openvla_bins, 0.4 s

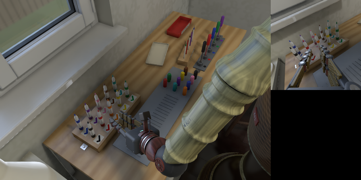R -60 107 768, -55 -25 80, 84 -23 50, 27. Camera 755, -6 -65 -76

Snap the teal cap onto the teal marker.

169 99 146 85 158 149 53
